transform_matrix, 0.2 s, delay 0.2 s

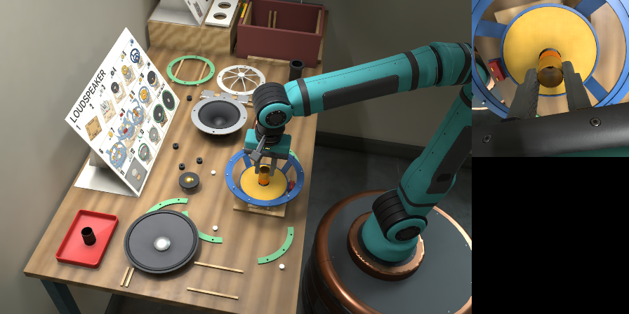R 498 152 928, 0 0 -100, 100 0 0, 28. Base. Camera 448 965 1848, 11 -67 -73, -98 -18 3
matrix: -0.003 1.000 0.001 0.498 1.000 0.003 0.002 0.152 0.002 0.001 -1.000 0.928; gripper: 0.028
base: 0.000 0.000 0.000

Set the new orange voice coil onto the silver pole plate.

matrix: -0.003 1.000 0.001 0.498 1.000 0.003 0.004 0.152 0.004 0.001 -1.000 0.916; gripper: 0.022
